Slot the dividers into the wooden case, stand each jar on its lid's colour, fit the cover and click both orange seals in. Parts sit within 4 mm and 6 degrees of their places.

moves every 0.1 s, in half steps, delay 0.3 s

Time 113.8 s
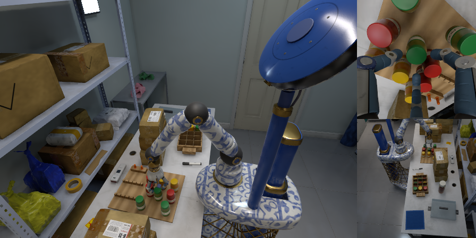C534 R459726425500600500402500521056t500464646i531518646m469518647e511600417

R499516501
hold
hold
hold
hold
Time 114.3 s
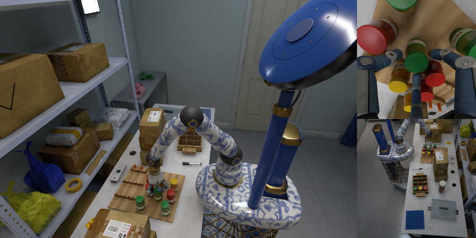C534 R459732425500600500402500521056t500464646i531518646m469518647e507603417

Rt500502500i498499500m502499500
Rt500508500i493496500m507496500
Rt500511500i490494500m510494500
Rt500512500i490494500m510494500
Rt500502499i498499499m503498499
R500500500t500506497i492495496m509495496
Rt500513494i484490492m516490491
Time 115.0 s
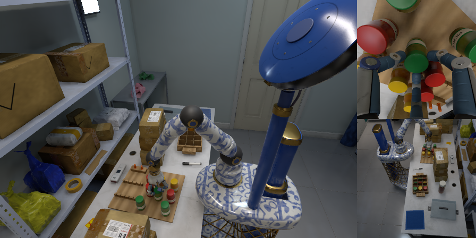C534 R459732425500600500402500521040t500472647i525514646m475514647e507603417

Rt500515494i481489491m519489490
R500496500
R500478500
R503456500
R511434503500498500500m517490492
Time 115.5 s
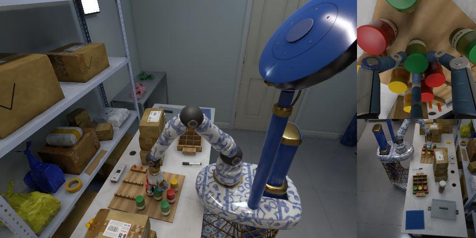C534 R459732425500600500402500521037t500473646i523513646m477513646e507603417

R518416510500496500500
R528412523499494499500
R535416541500494497500
R535434564501494499500
R533452582501494499500
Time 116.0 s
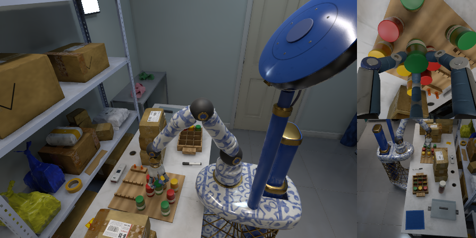C534 R462716426499600500402499518037t500473646i523513646m477513646e517596419

R532468595501494499500
R529476601501494499500
R529482601501494499500
R528486602501494499500
R526490603501494499500
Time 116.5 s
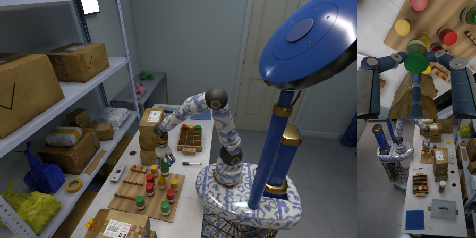C534 R471702447499600500401499512037t500473646i523513646m477513646e532589428

R525492602501494499500
R526492601500494500500
R526492601500494500500e477510522
R525492602503494500500
R523494601503494500500
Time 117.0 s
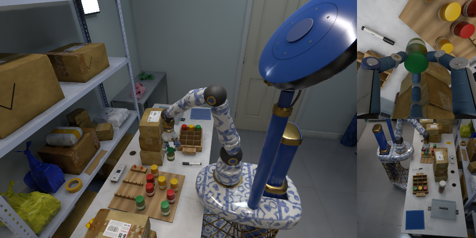C534 R479699475500600499400500506037t500473646i523513646m477513646e533589435

R525494602503494500500
R525494602501494499500
R525496602501494499500
R525498602503494500500
R523498601501494501500
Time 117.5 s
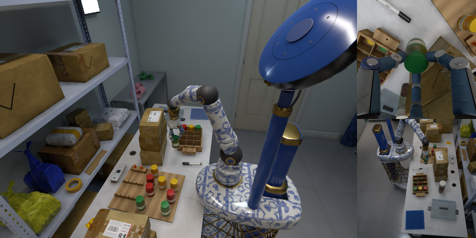C534 R486697503500600499400500500037t500473646i523513646m477513646e526593443

R523498601501494501500
R525502602503494500500
R523504601503494500500
R525508599501494499500
R523514598500494500500e491556571
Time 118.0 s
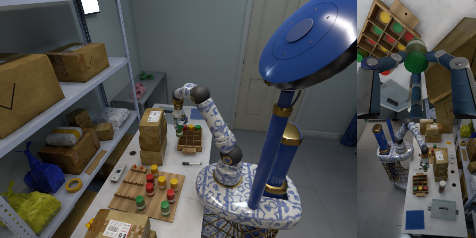C534 R492697531500600499400500494037t500473646i523513646m477513646e519601460

R521524589501494501500
R518532578503494500500
R512534552503496500500
R507532530501498501500
R501516513501498501500
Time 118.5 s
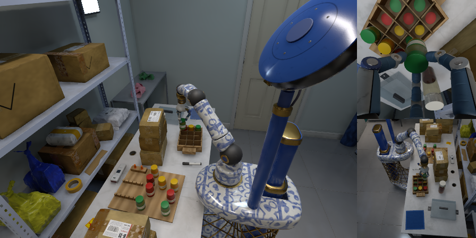C534 R499702557500600499401500488037t500473646i523513646m477513646e517616480

hold
R499498499
hold
R500502500
R500518500
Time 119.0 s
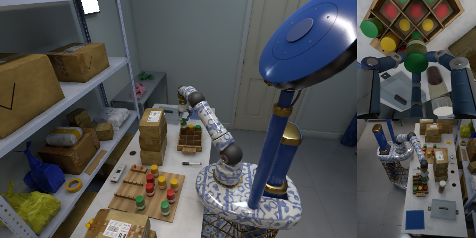C534 R500707564500600500401500486037t500473646i523513646m477513646e518623487

R500536500
R499546501
R500546500
R500538500
R500532500t500515494i483489492m516489492
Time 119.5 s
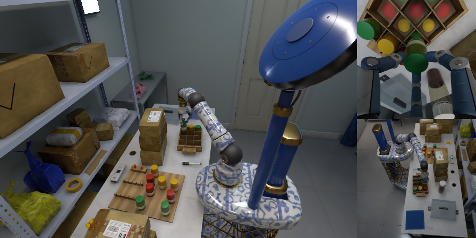C534 R500713564500600500401500486037t500473646i523513646m477513646e517624488

R500534500
R501540499
R500538500
R500532500
R501522499
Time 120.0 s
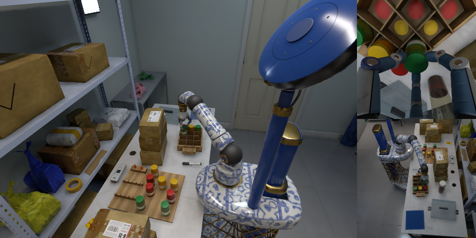C534 R500725564500600500401500486037t500473646i523513646m477512646e516629491

R501514499
R500508500
hold
hold
R501504499t500511495i487492494m513492494
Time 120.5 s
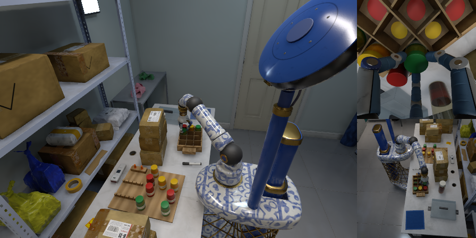C534 R500732564500600500401500486037t500473646i523513646m477512646e515633492

Rt500504499i496497499m505497499
Rt500499500i501500500m499500500
R500504500t500499500i501500500m499501500
R500502500t500498500i502501500m499501500
R500496500t500498500i502501500m499501500
R500478500t500494500i505503500m495503500
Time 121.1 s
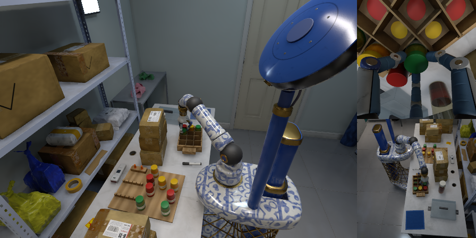C534 R500732564500600500401500486040t500471646i524514646m475513646e515633493

R499458496t500494500i506504500m494504500
R496446479e495464472
R489442458
R481450432
R478462409
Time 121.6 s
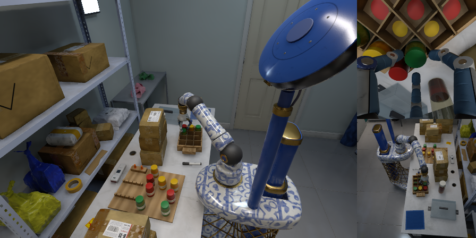C534 R500726563500600500401500486052t500465646i530517646m470516646e516631491

R475474398
R475484395
R475490395
R477494394
R478496392
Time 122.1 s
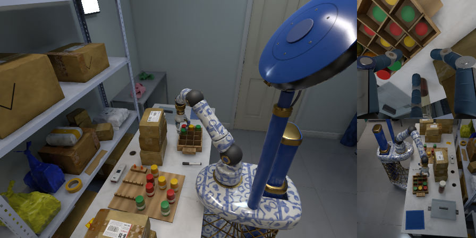C534 R494716541500600501401500486056t500464646i531518646m468518646e514614475

R479498394e505466434
R479498394
R481498392
R482498394
R479498394
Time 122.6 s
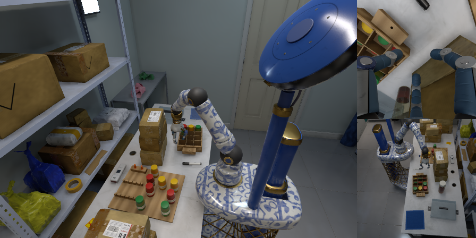C534 R488714511500600501401500486056t500464646i531518646m468518646e516601456

R475498395
R469498398
R455500406
R438504420
R420508447
